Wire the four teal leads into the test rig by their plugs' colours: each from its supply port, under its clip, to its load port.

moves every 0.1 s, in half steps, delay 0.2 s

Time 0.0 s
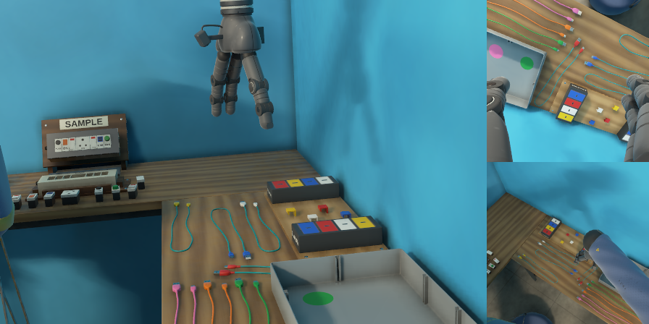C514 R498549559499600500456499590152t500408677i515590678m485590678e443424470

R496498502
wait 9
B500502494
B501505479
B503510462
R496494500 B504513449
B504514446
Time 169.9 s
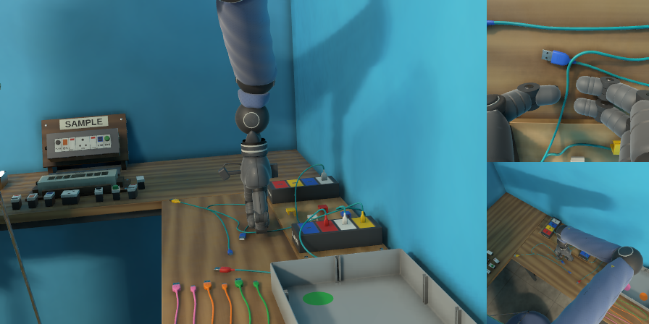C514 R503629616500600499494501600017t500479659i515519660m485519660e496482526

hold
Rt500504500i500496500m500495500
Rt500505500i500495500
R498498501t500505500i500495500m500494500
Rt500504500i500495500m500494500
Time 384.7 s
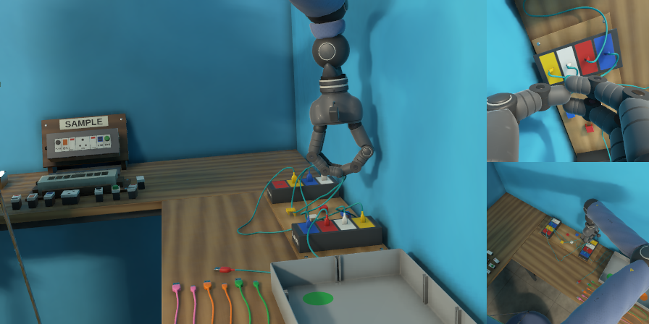C514 R549592594505600495403506525000t500492660i515506660m485504661e495460513

R518516461508548498500e493530465
R519520463506548499500
R519526468506546499500
R520520469505544497500i500496498
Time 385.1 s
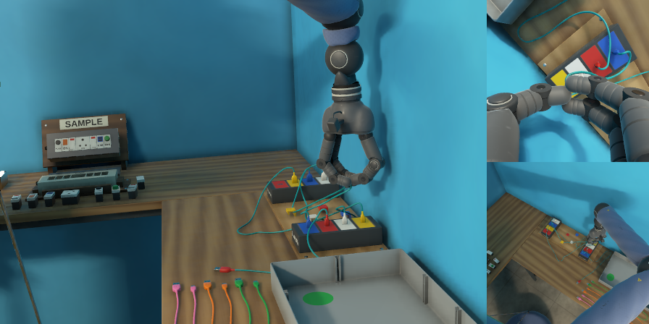C514 R553596584503600500421503561000t500493659i515506660m485503660e493464503

R514516479504534498500
R508508489504522498500
R503504496
Rt500499500i500502500m500503500
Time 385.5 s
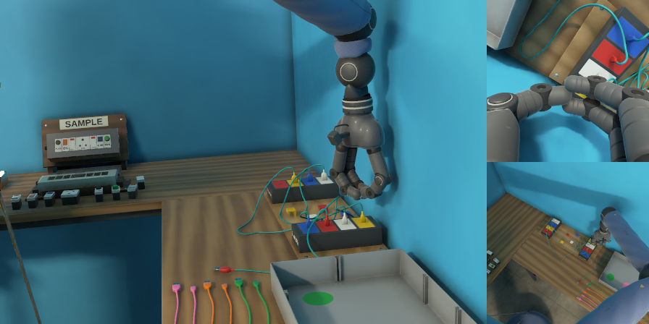C514 R557600578504600502441501581000t500493659i515505660m485504660e491470498

hold
hold
hold
Ri500499500
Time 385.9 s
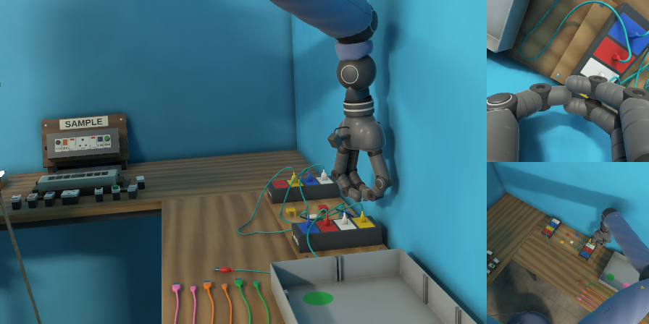C514 R558601578505600503443500582000t500493659i515507660m485506660e491472497

R496496500t500500499m500500499
hold
hold
Rt500501500m500499500
hold
hold
hold
hold
Rm500500499
Rm500500499
Rm500500499
Rm500499500
hold
hold
Rm500499500
Rm500500499
Rm500500499
Rm500500499
Rm500499500
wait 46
R488480513497486499500
R475466531496466497500t500498500i500502500m500502500
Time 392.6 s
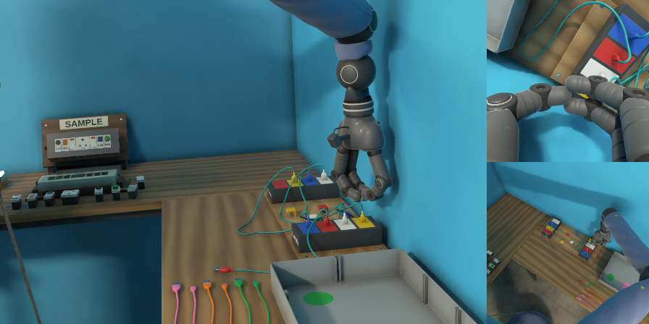C514 R557601578505600503443500582000t500493658i515506660m485506660e491472497

R451466561493442495500t500493500i500506500m500507500e512468532
R429482586490424494500t500489501i500511500m500511500e516468553
R419500600490416494500t500490500i500510500m500510500e518476565
R419514600488416495500i500507500
